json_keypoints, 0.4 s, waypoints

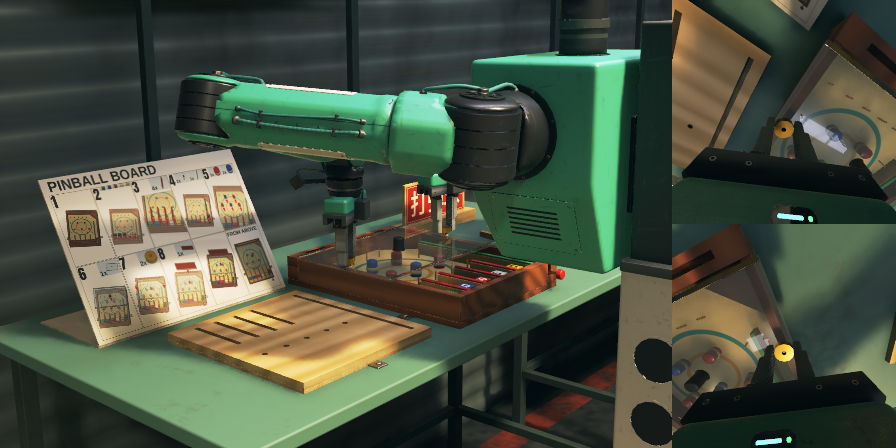R 493 -259 58, 0 1 -100, -21 -98 -1, 27. L 499 48 56, 0 1 -100, 35 -94 -1, 27. Base. Camera -606 1283 519, 66 -72 -23, -74 -67 -2
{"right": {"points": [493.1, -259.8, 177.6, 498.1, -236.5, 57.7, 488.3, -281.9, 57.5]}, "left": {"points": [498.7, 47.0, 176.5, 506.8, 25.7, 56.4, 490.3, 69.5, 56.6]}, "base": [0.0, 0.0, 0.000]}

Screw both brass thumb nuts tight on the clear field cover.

{"right": {"points": [491.7, -260.6, 178.5, 501.3, -256.9, 58.6, 482.5, -264.0, 58.5]}, "left": {"points": [498.5, 45.7, 176.6, 491.7, 37.9, 56.6, 503.5, 54.0, 56.6]}, "base": [-0.1, 0.0, 0.000]}
